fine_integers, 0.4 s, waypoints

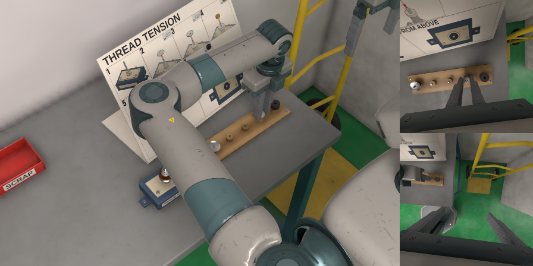R 439 -381 240, 0 0 -100, 0 -100 0, 128. L 532 -142 39, 0 0 -100, 6 -100 0, 20. Base. Camera -94 526 1097, 49 -37 -79, -59 -81 1
43865,-38087,24007,-31410,19,36,12800,53222,-14172,3851,-31372,-984,-34,1992,0,0,0

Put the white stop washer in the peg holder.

43870,-38096,24000,-31425,18,12,12800,53233,-14206,3153,-31381,-980,-52,3392,3,-3,-3
